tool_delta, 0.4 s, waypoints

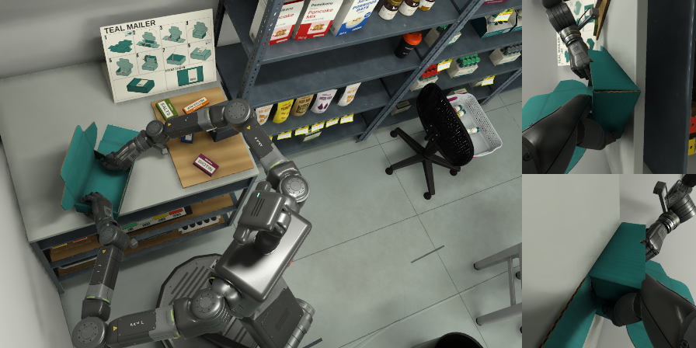R -177 1734 821, -83 54 16, -18 1 -98, 0, tips 14 39 123, 24 52 125, 2 50 125, -10 43 56, -22 42 51. L -210 1728 625, -69 70 18, -18 8 -98, 31, tips 15 -37 125, 21 -86 125, 4 -79 126, -13 -72 122, -28 -63 110. Base. Camera 2620, 20 88 42, 98 -22 0

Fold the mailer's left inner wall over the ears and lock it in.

R510500506499495500501t505522490i497491496m503491494r500500500l501500501 L499502502500500500472t504468483i500521498m500514497r500499499l501486499
